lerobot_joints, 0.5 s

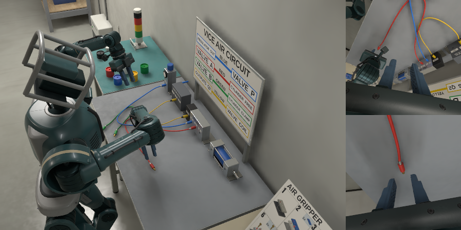R joints 96 -20 -117 80 -84 88 -12, 356 75 67, 15 -42 -90, 94 33 0, 31. L joints 116 100 -86 129 114 -92 -15, 311 340 304, 27 -32 -91, 77 64 0, 30. Torso joints 445. Base. Camera 195 -1023 1269, 18 74 -65, 98 -22 1
{"right_j1.pos": 95.7, "right_j2.pos": -20.1, "right_j3.pos": -117.4, "right_j4.pos": 80.0, "right_j5.pos": -84.3, "right_j6.pos": 88.2, "right_j7.pos": -12.0, "right_grip.pos": 28, "left_j1.pos": 116.3, "left_j2.pos": 99.6, "left_j3.pos": -85.8, "left_j4.pos": 129.3, "left_j5.pos": 113.6, "left_j6.pos": -91.8, "left_j7.pos": -15.3, "left_grip.pos": 27, "t1.pos": 445.2, "forward.pos": 0.0, "left.pos": 0.0, "turn_left.pos": 0.0}

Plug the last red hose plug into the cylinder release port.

{"right_j1.pos": 91.2, "right_j2.pos": -18.6, "right_j3.pos": -117.6, "right_j4.pos": 80.2, "right_j5.pos": -89.7, "right_j6.pos": 88.6, "right_j7.pos": -11.5, "right_grip.pos": 28, "left_j1.pos": 116.5, "left_j2.pos": 99.6, "left_j3.pos": -86.1, "left_j4.pos": 129.2, "left_j5.pos": 113.6, "left_j6.pos": -91.8, "left_j7.pos": -15.3, "left_grip.pos": 27, "t1.pos": 445.2, "forward.pos": 0.1, "left.pos": 0.0, "turn_left.pos": 0.0}
